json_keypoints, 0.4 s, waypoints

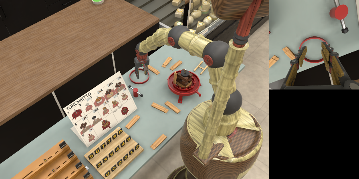R 717 -71 101, 16 -8 -98, 39 92 -1, 48. Base. Camera -261 724 1415, 52 -38 -76, -64 -76 -5
{"arm": {"points": [697.4, -61.8, 218.6, 703.4, -102.5, 100.9, 729.8, -39.6, 100.2]}, "base": [0.0, 0.0, 0.000]}

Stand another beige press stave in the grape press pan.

{"arm": {"points": [727.8, -39.0, 187.0, 741.5, -80.8, 70.2, 765.3, -16.9, 70.0]}}
